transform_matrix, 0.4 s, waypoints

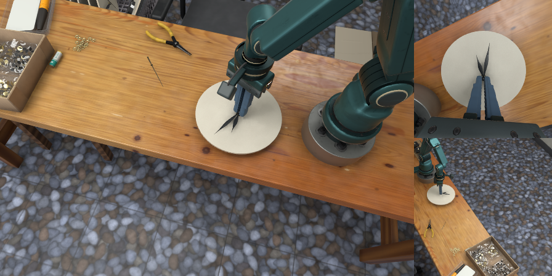R 223 12 762, 0 0 -100, 88 -47 0, 5. Camera 229 371 1293, 8 -45 -89, -97 -25 4
matrix: 0.469 0.883 -0.001 0.223 0.883 -0.469 -0.001 0.012 -0.002 0.000 -1.000 0.762; gripper: 0.005

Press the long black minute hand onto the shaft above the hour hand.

matrix: 0.468 0.883 0.000 0.224 0.883 -0.468 -0.001 0.012 -0.001 0.001 -1.000 0.763; gripper: 0.008
